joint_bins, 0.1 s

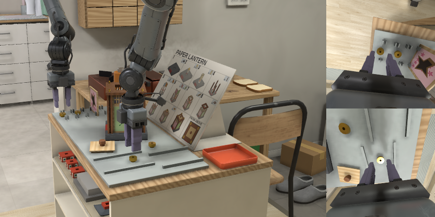R joints 62 33 -124 95 -42 -27 -35, 309 -194 826, 0 0 -100, 5 -100 0, 35. L joints 55 56 -124 106 -29 -33 37, 220 306 826, 0 0 -100, 100 0 0, 35. Torso joints 779. Base. Camera -182 -1397 1362, 42 85 -31, 90 -44 2

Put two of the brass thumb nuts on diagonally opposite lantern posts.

126 127 128 125 130 128 127 95 126 126 128 125 130 129 127 94 128 128 128 128
